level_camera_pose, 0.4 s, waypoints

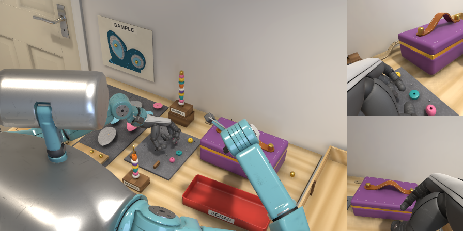R 158 805 903, -31 87 39, 78 0 63, 13, tips 15 27 124, 16 67 126, 6 44 74. L -16 986 1106, 36 84 -41, -75 0 -66, 13, tips 17 -27 106, 18 -67 108, 6 -44 74. Base. Camera 1026, 0 61 79, 100 0 0
R539701476469587539578500563013t500500500i500500500m500500500 L496747527536584459425500434013t500500500i500500500m500500500 B500500500

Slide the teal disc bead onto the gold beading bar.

L500749530536585461427500432014
